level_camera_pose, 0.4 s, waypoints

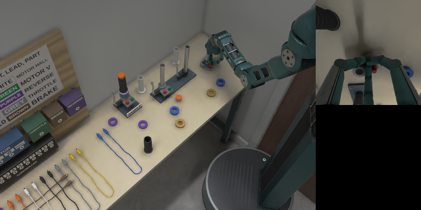R 285 1304 1201, 0 100 0, 18 0 -98, 17, tips 0 -17 151, 15 8 151, -15 9 152. Base. Camera 1338, -1 82 57, 100 1 0
R571826550500600500518500402017t500500500i500500500m500500500 B500500500

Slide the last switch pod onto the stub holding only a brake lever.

R571824550500600500518500402028t500493501i507504501m494504501
